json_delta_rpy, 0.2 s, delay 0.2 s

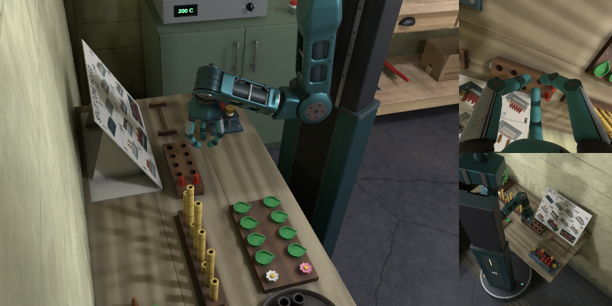R 211 -182 940, -1 -1 -100, 61 80 -1, 19, tips 0 -18 152, 15 9 153, -16 9 153. Base. Camera 910 544 1741, -57 -51 -64, -70 71 6

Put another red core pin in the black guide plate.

{"arm": {"position": {"x": 20.9, "y": 15.1, "z": -10.0}, "rotation": {"roll": 0.2, "pitch": 0.1, "yaw": 4.2}}}
